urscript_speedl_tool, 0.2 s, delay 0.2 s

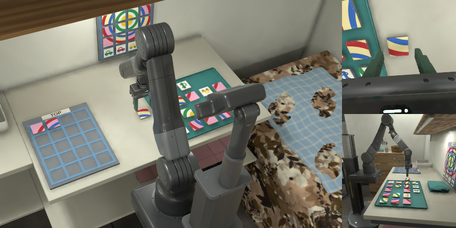R -16 1412 1337, 0 100 0, -89 0 -45, 61. Base. Camera 1473, 5 74 68, 100 -7 0

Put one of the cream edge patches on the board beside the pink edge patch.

speedl(in_tool([-0.008, -0.016, 0.063, -0.04, -0.04, 0.00]), a=5)
rq_move(121)
set_base([0.000, 0.000, 0.00])
